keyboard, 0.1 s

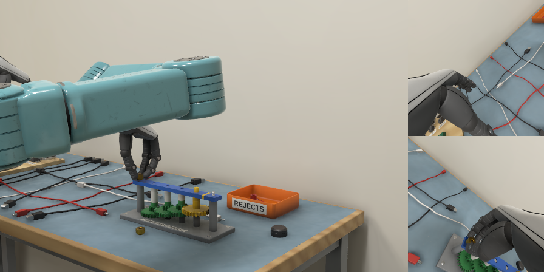R -139 279 1135, -1 100 1, 73 0 69, 8, tips 15 35 124, 23 59 125, 6 57 125. L -449 169 1287, 0 100 0, -62 0 -78, 96, tips 15 12 123, 21 -106 124, 4 -106 125. Base. Camera 375, 0 17 98, 100 1 0

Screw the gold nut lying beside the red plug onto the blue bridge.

R> d1 f1 e12 x8
